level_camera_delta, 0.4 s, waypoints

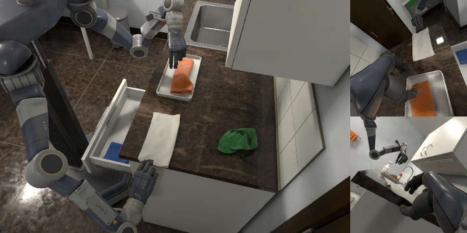R -75 840 406, 25 57 78, 18 -82 55, 36, tips 15 22 124, 24 72 125, 7 72 125, -10 40 66, -22 39 60. L 12 697 853, 1 100 -9, -14 9 99, 34, tips 15 -22 124, 24 -71 125, 7 -71 125, -10 -40 66, -21 -39 59. Base. Camera 1761, 3 79 62, 100 -3 0

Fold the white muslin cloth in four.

R510502539500500500501t500501500i500500500m500500500r500500499l500500500 L500500500500500500501t500500500i500500500m500500500r500500500l500500500 B500500500
